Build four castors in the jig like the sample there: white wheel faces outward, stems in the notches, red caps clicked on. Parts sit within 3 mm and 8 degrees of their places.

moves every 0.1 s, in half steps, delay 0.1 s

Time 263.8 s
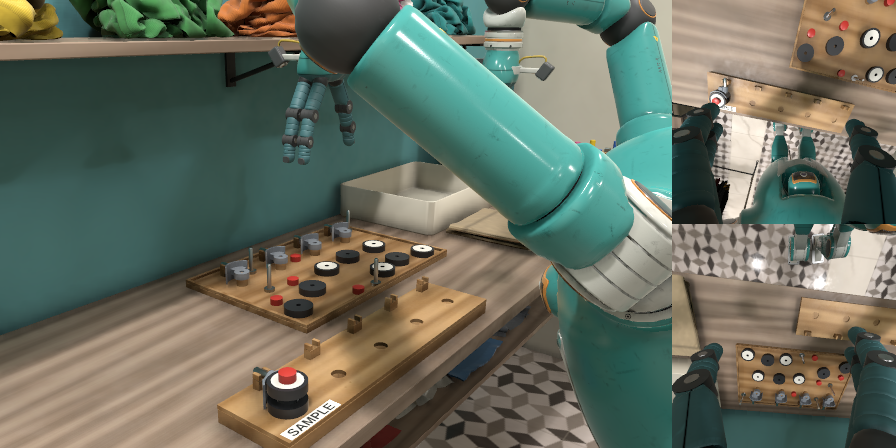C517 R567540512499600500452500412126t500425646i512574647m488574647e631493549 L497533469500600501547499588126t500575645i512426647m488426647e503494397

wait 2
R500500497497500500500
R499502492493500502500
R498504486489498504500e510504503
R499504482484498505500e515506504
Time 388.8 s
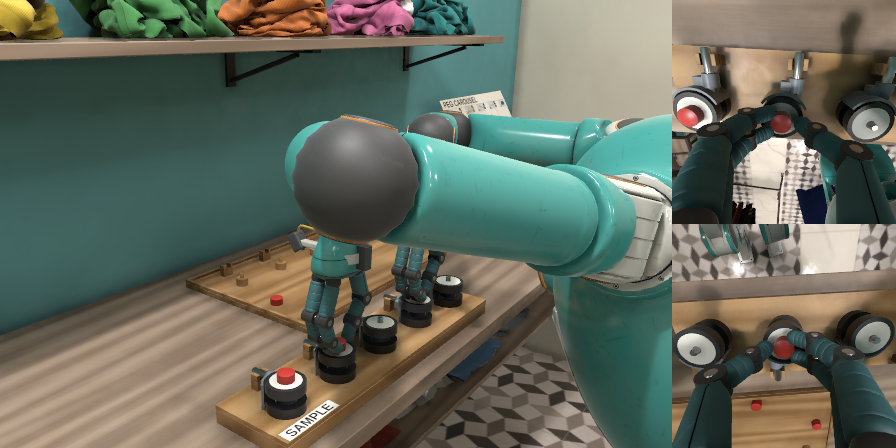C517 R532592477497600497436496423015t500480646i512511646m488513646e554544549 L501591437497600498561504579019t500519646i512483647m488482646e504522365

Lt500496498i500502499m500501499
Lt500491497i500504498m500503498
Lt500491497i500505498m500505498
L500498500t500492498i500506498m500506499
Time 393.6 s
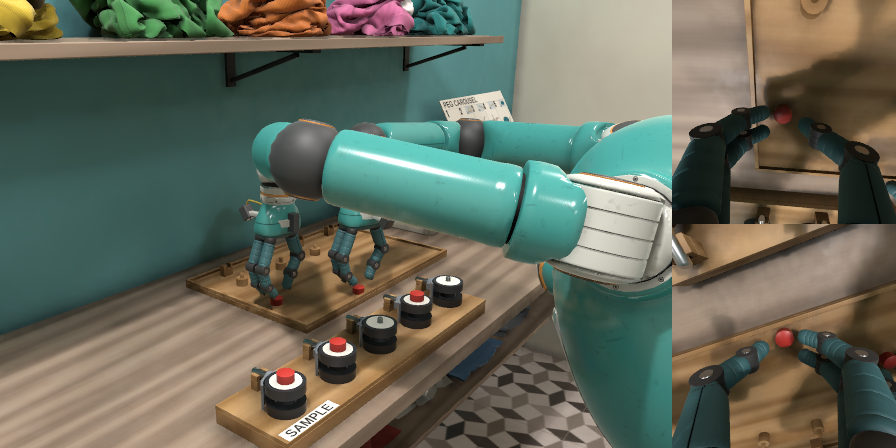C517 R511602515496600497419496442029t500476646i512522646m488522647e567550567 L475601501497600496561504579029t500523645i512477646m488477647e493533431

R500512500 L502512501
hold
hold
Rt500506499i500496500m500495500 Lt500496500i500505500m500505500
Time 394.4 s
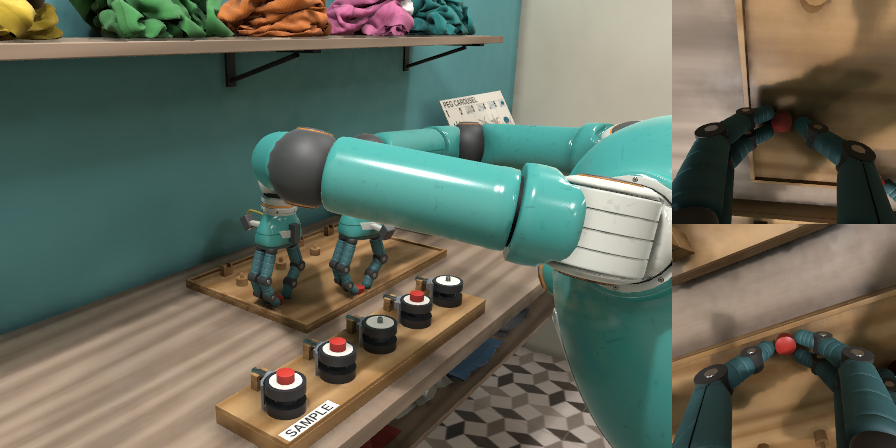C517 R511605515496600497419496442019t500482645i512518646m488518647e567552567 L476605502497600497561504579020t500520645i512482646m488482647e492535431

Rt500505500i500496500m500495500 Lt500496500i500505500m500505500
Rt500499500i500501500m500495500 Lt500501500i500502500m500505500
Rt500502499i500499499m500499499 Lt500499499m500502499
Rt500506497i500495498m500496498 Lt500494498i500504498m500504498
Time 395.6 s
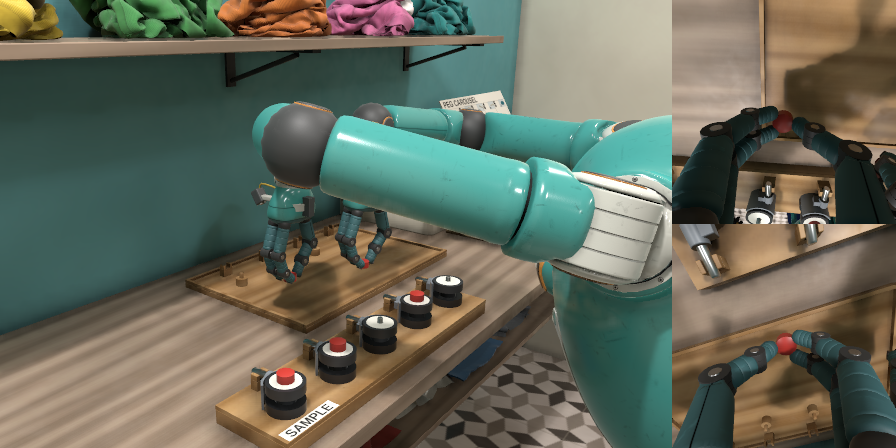C517 R514591513496600498420495440013t500485645i512516646m488513646e567545567 L483590493496600498561504579013t500516645i512486646m488487646e492527422

R574482466498486499500i500493498 L574486424
R578494464498486499500t500509497m500494498 L576490422
R579496463501484498500i500492498m500493498e507494508 L574492421
R577498463501484498500t500510496e502490501 L573496422
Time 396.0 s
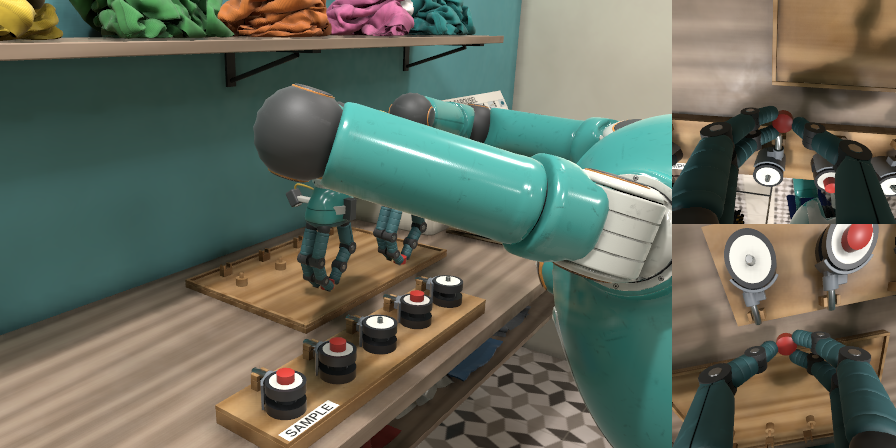C517 R530587505496600497428495431012t500485645i512516646m488513646e570543569 L499587476496600498561504579013t500516645i512486646m488487646e492521405

R575500465500486497500 L574498424
R566500470498488499500i500492497 L567500430
R548500477498490499500 L552502446e512490461
R528500486 L533500467
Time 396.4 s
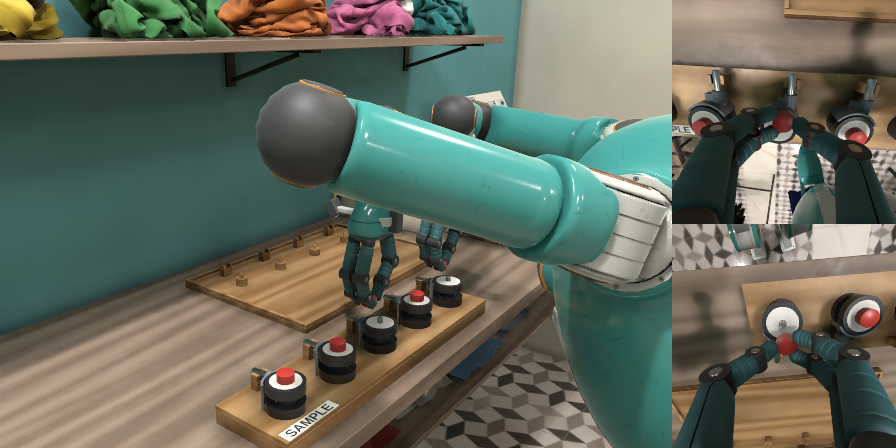C517 R546587498496600497435495424012t500485645i512516646m488513646e570542570 L514587460496600498561504579013t500516645i512486646m488487646e494519392

R512500494 L513500487
L501500498
hold
hold
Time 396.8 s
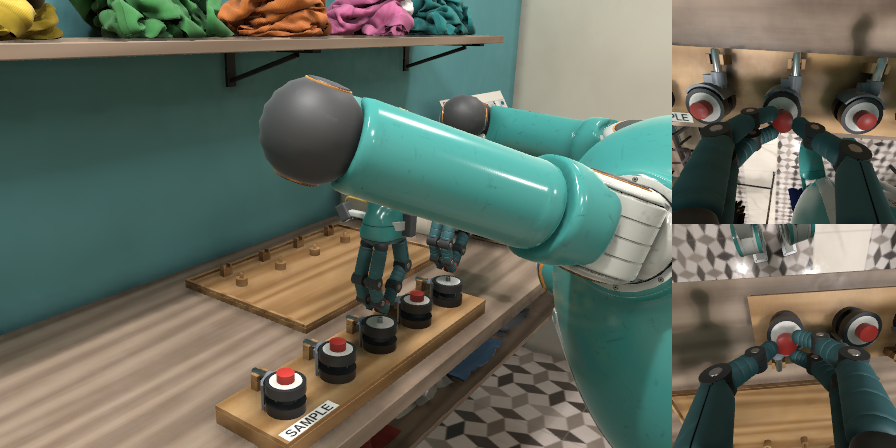C517 R548587497496600497436495423012t500485645i512516646m488513646e570542569 L517587457496600497561504579013t500516645i512486646m488487646e495517389

R496504499499498494500 L497504498501500498500
R494508498499498492500 L496508495503500500500
R494510498499500494500 L496510495
R498508499 L498508499502500501500
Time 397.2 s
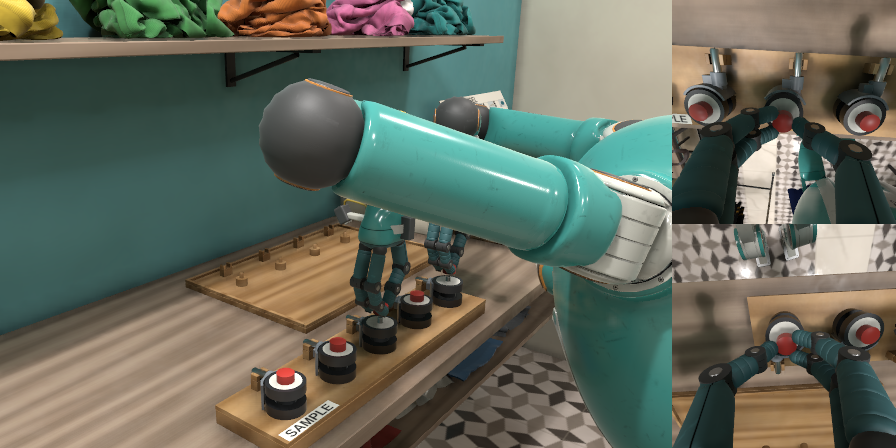C517 R547588496501600496437497423012t500485645i512516646m488513646e569543569 L517588456497600498561503579013t500516645i512486646m488487646e496518387

R500508500 L500508500
R500508500 L500510500
R500510500 L500510500
R500510500 L500510500
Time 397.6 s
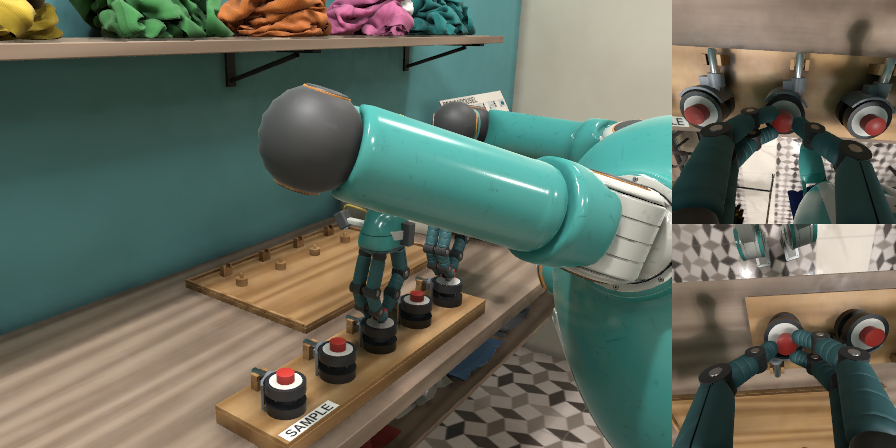C517 R547590496501600496436497423012t500485645i512516646m488513646e569544568 L516590456496600499561503579013t500516645i512486646m488487646e495519387

R500508500
L500502500
hold
hold
Rt500505499i500496499m500497499 Lt500495499i500504499m500503499
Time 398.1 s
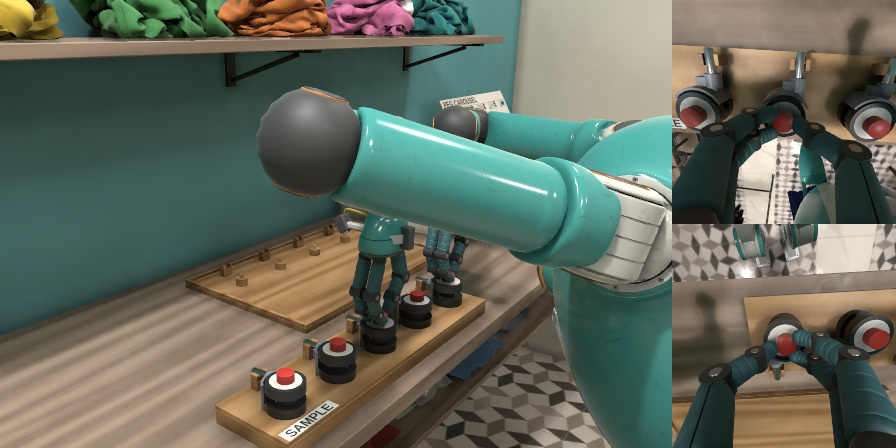C517 R547591496501600496436497423012t500485645i512516646m488513646e569545569 L516591456496600499561503579013t500516645i512486646m488487646e495520387

Rt500501500i500499500m500499500 Lt500501500i500501500m500501500
Rt500499500i500501500m500502500 Lt500501500i500498500m500499500
Rt500498500i500503500m500503500 Lt500502500i500497500m500497500
R500500500t500496500i500504500m500504500 Lt500503500i500496500m500496500
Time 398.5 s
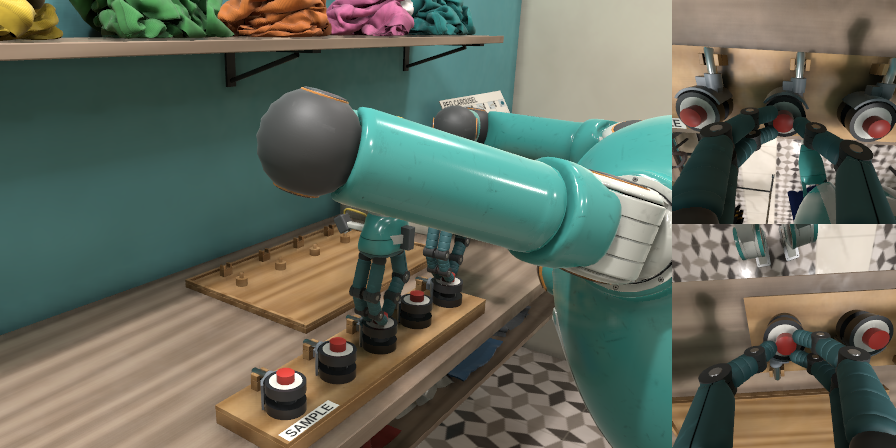C517 R547591496501600496436497423014t500484646i512517647m488513647e569545569 L516591456496600499561503579015t500518645i512486647m488487646e495520387

Rt500494500i500506500m500508500 Lt500505500i500494500m500493500
Ri500504500m500506500 Lt500504500m500494500
Ri500501500 Lt500502500
hold
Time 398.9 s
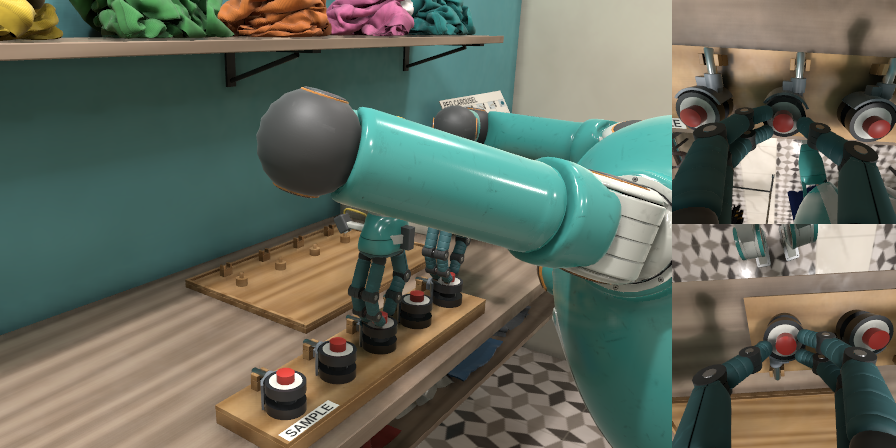C517 R547591496501600496436497423026t500478646i512522647m488520647e569545569 L516591456496600499561503579025t500523645i512480647m488480646e495520387

hold
R502492501500500503500 L502492501
R504476501501500506500 L500476503497500498500
R511474509502500507500 L507474511
